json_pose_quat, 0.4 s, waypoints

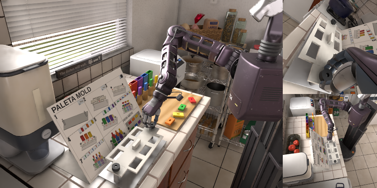R 436 -17 79, 0 0 -100, 69 72 0, 23, tips 12 20 105, 20 57 106, 5 56 106, -8 33 55, -18 33 50. Base. Camera 473 739 643, 2 -88 -48, -100 -4 3
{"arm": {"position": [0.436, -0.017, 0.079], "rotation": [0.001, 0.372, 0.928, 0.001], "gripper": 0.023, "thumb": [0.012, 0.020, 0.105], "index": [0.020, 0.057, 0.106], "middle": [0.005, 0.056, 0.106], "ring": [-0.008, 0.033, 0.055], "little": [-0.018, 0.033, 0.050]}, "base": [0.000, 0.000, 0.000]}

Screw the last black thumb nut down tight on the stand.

{"arm": {"position": [0.435, -0.018, 0.079], "rotation": [0.000, 0.480, 0.877, 0.002], "gripper": 0.006, "thumb": [0.014, 0.041, 0.099], "index": [0.018, 0.047, 0.103], "middle": [0.005, 0.048, 0.103], "ring": [-0.008, 0.033, 0.053], "little": [-0.018, 0.033, 0.048]}, "base": [0.000, 0.000, 0.001]}
